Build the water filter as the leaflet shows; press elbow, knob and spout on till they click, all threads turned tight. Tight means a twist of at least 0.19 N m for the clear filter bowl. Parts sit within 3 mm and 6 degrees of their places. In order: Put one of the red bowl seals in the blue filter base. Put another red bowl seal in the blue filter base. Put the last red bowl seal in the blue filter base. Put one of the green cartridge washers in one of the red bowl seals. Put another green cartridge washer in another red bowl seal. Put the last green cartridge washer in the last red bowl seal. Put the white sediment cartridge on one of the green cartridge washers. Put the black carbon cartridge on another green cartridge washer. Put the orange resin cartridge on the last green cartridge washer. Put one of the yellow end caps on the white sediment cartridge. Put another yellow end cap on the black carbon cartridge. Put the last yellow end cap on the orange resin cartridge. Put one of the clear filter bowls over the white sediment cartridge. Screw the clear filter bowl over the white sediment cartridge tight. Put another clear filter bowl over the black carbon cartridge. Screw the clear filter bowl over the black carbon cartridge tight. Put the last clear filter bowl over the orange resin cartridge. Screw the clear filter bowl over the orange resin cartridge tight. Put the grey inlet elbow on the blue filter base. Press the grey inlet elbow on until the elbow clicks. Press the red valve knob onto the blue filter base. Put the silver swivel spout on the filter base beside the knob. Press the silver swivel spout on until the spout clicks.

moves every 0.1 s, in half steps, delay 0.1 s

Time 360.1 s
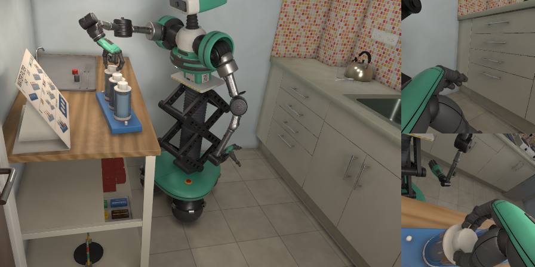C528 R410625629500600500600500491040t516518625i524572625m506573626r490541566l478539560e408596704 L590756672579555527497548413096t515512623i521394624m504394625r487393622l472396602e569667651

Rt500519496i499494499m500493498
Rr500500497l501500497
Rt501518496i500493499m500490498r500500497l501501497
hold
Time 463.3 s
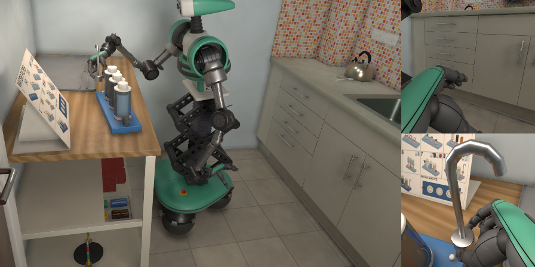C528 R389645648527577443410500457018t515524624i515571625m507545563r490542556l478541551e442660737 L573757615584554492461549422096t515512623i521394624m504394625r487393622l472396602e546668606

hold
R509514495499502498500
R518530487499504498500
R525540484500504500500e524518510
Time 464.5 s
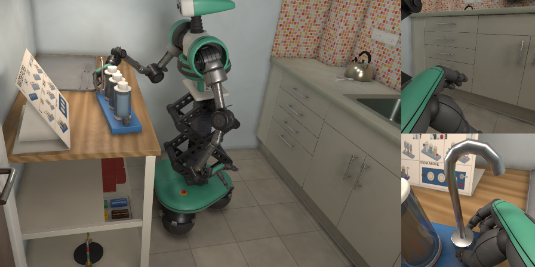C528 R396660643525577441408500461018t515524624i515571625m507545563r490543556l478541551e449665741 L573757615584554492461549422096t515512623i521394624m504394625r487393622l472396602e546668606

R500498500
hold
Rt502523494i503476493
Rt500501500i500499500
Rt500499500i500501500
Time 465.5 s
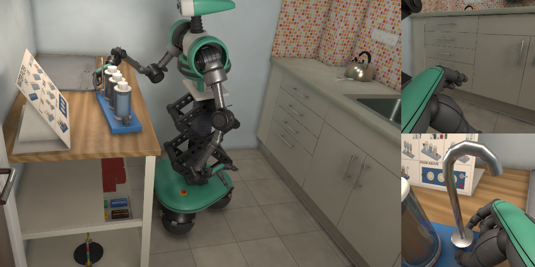C528 R396660643525577441408500461024t515521625i515574626m507545562r490543556l478541551e449665741 L573757615584554492461549422096t515512623i521394624m504394625r487393622l472396602e546668606

Rt500496500i500503500m500501507r500499505l501498506
Ri500499500m500500506r500499503
R500494500m500500505r500500502l500500503
R500486500t500501500m500499504r500500502l500500502
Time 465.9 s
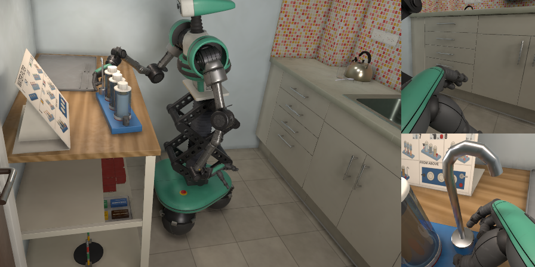C528 R396660643525577441408500461033t515514624i515579626m507544570r490541561l479540556e449665741 L573757615584554492461549422096t515512623i521394624m504394625r487393622l472396602e546668606

R501478497r500500502l500500502
R501474497r500500502
R501478497504508500500r500500502
R503488498512520500500l501500501e487492489
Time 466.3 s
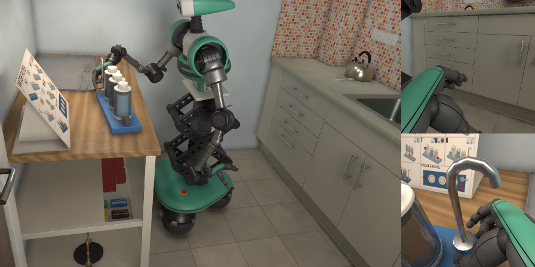C528 R396656643525577441408500461031t515515624i515579626m507543574r490541564l478540559e448664740 L573757615584554492461549422096t515512623i521394624m504394625r487393622l472396602e546668606

R505494497517530502500r500499501e478486494
R505496497520534503500r500499501e474482491
R505496497520534503500e474478482
R506498494519534501500e471474477
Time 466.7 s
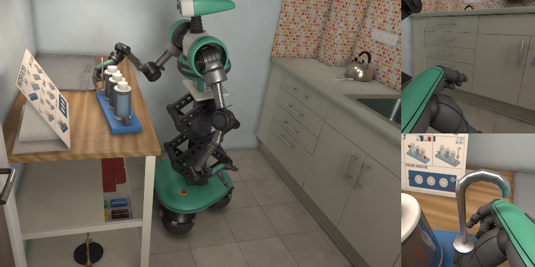C528 R396655643514583446402502478031t515515624i515579626m507543574r490540566l479539559e444662738 L573757615584554492461549422096t515512623i521394624m504394625r487393622l472396602e546668605

R504498495519534501500e466468476
R504498495522534502500e464462472
R504498495522534502500e464458470
R504498495522534502500e466456464
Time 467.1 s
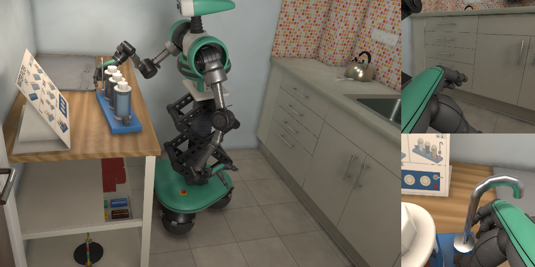C528 R396655642501590456400503503031t515515624i515579626m507543574r490540566l479539559e438656733 L573757615584554492461549422096t515512623i521394624m504394625r487393622l472396602e546668605

R503498498517526502500
R502498499e487482485
R500500500502504499500
hold
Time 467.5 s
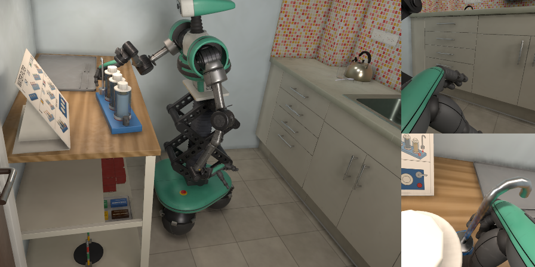C528 R396655642493594466402500521031t515515624i515579626m507543574r490540566l479539559e433650728 L573757615584554492461549422096t515512623i521394624m504394625r487393622l472396602e546668606

Rt500506500i500494500
Rt500511500i500488500
Rt500512500i500487500
Rt500511500
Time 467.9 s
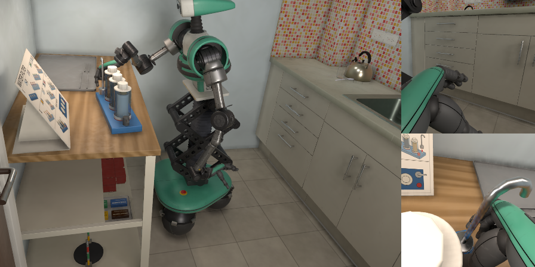C528 R396655642493594466402501521027t515518625i515576626m507543574r490540566l479539559e433649728 L573757615584554492461549422096t515512623i521394624m504394625r487393622l472396602e546668606

Rt500504500i501493500
Rt500504500
Rt500502499i500496499
Rt501508498i501492498m500500499r500500499l500500499
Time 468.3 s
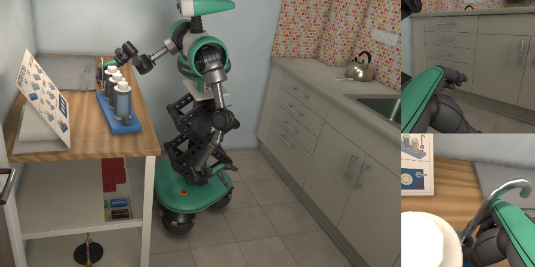C528 R396655642493594466402501521010t515529625i515564626m507543574r490540566l479539559e433649728 L573757615584554492461549422096t515512623i521394624m504394625r487393622l472396602e546668606

Rt500501500i500499500m499500500r500500501l500499500
Rt500504499i501496499r500500499l500500499
Rt499498501i499504501m500500501r500500501l500500501
hold
hold
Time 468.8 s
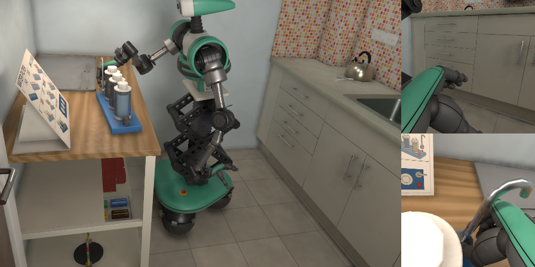C528 R396655642493594466402501521002t515534624i516559625m506543574r490540565l479539559e433649728 L573757615584554492461549422096t515512623i521394624m504394625r487393622l472396602e546668606

Ri500501500
R501504502501500502500e496496505
R503508501e492494511
R503510501e491492512
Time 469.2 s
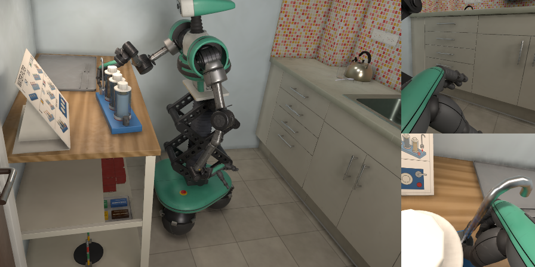C528 R396655642493594467402500521006t515532624i515562626m507544574r490540566l479539560e433649728 L573757615584554492461549422096t515512623i521394624m504394625r487393622l472396602e546668606

R500514500e493492513
R499518498e493494513
R499524498e493494513
R499528498e493496513
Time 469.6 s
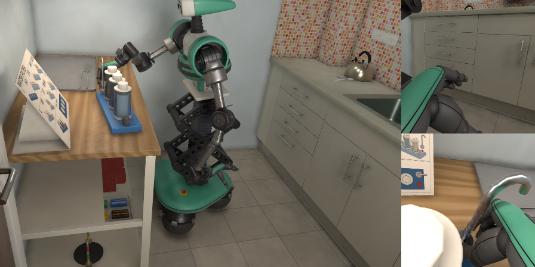C528 R396655643492594466402499521005t515533624i516562625m507544574r490540566l479539560e431647730 L573757615583555492461548422096t515512623i521394624m504394625r487393622l472396602e545668606

R497532499e496498514
R497536499t499499500e500504512
R499540498503500498500i499500500
R496502497500500500500t498498501
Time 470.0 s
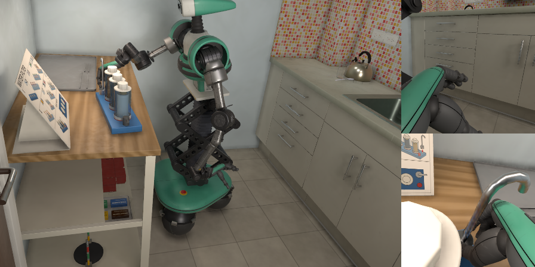C528 R396656643492593465402499521005t516533624i516562625m507544574r490540566l479539560e429645732 L573757615583555492461548422096t515512623i521394624m504394625r487393622l472396602e545668606

R496502497503500498500
hold
hold
R502506499500500500500
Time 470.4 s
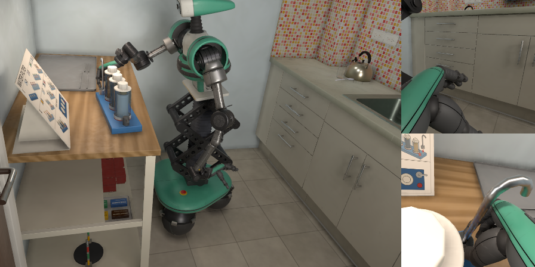C528 R396655642492594466402499521007t515531625i515562625m507544574r490540566l479539560e429645731 L573757615584554492461549422096t515512623i521394624m504394625r487393622l472396602e546668605

hold
Rt501500500i500501500
R503502501t501499500i500503500
R505498504502500499500i500504500
R512496521i499504500
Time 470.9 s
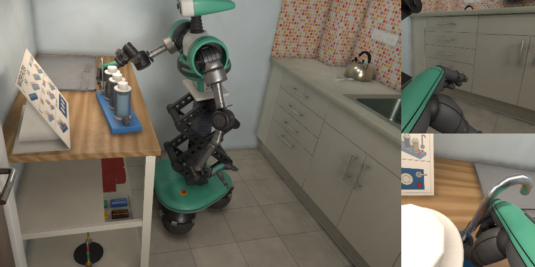C528 R396656643492594466402499521007t515531625i515562625m507544574r490540566l479539560e429645731 L573757615584554492461549422096t515512623i521394624m504394625r487393622l472396602e546668606

R521492541
R528486558t500494499i500505500
R530476561t500488499i500510500
R531458558t500484500i500515500
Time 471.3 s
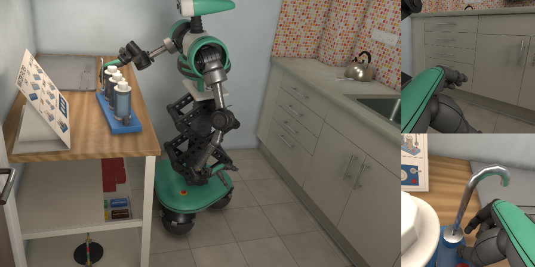C528 R400654649492594467402499521011t515529625i515566625m507544574r490540566l479539560e430646736 L573757615584554492461549422096t515512623i521394624m504394625r487393622l472396602e546668606

R529436555t500482500i500517500e490482526
R527422551t500485500i500515500e465438536
R528418551t500490500i500509500e447394553
R527418551e448374562
